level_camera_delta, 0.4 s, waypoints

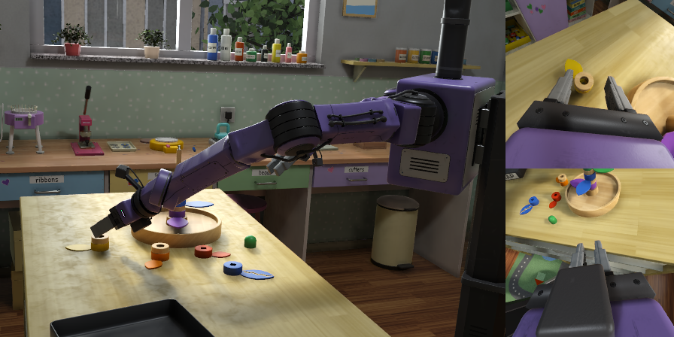R 86 402 1724, -62 58 -53, -65 0 76, 20. L -311 487 1399, -71 58 40, 49 -1 87, 60. Camera 543, 1 23 97, 100 -6 0

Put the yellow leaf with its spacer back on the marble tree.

R501500500500500500500 L483534499499499501500
